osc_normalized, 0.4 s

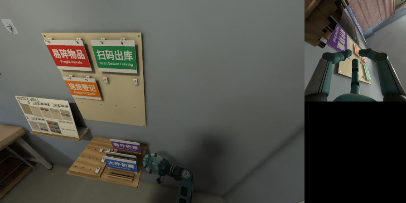R 22 414 103, -91 29 31, 13 -50 85, 21, tips 0 -19 152, 16 9 152, -16 9 153. Base. Head 86 33. Camera 36 89 734, 6 84 -54, 100 -7 0

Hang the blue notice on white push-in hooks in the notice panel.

[-0.150, -0.161, -0.306, 0.029, 0.046, 0.079, 0.72, 0.000, 0.000, 0.000, 0.000, 0.000, 0.000, 0.000, 0.000, 0.000, 0.000, 0.000, 0.000, 0.000, 0.000]
